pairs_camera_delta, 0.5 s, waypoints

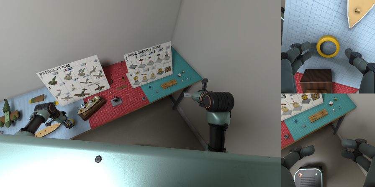R 296 2 631, 10 -11 99, 99 1 -10, 48, tips 0 -34 129, 12 32 130, -12 31 131. L -531 207 834, 0 51 86, -71 -61 36, 70, tips 0 44 146, 12 -43 147, -12 -43 147. Base. Camera 863, 0 -51 -86

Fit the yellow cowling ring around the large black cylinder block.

R: position x=+0 y=+0 z=+0 grip=-1 thumb thumb_x=+0 thumb_y=+0 thumb_z=+0 index index_x=+0 index_y=+0 index_z=+0 middle middle_x=+0 middle_y=+0 middle_z=+0 | L: position x=-1 y=+9 z=+14 rotation rx=+0.0 ry=+0.0 rz=+0.1 grip=+1 thumb thumb_x=+0 thumb_y=+0 thumb_z=+0 index index_x=+0 index_y=+0 index_z=+0 middle middle_x=+0 middle_y=-1 middle_z=+0 | base forward=+0 left=+0 turn_left=+0.0
